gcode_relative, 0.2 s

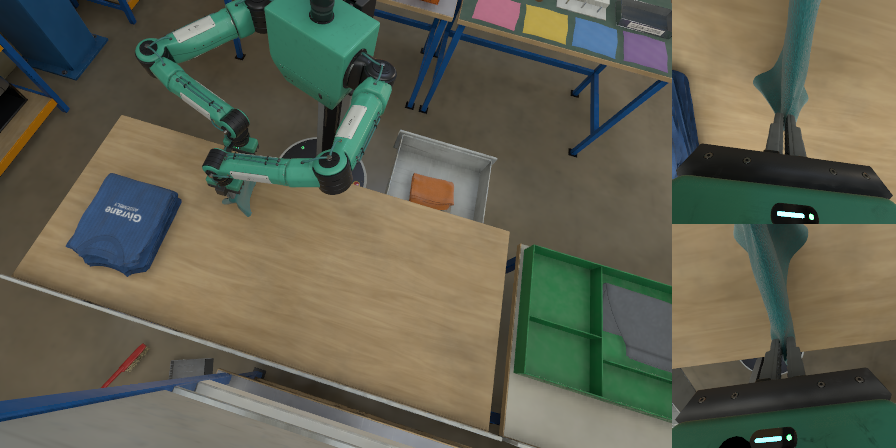R 463 -31 985, 0 0 -100, 37 -93 0, 8. L 607 28 984, 1 0 -100, -37 93 0, 4. Base. Camera 881 600 2123, -34 -17 -93, -60 80 8

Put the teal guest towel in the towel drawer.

T1 G91 G1 X-20.5 Y-8.5 Z6.6 A-0.3 B0.1 C0.5 S5.8
T2 G91 G1 X-21.0 Y-7.3 Z6.6 A-0.1 B-0.2 C0.5 S0.0
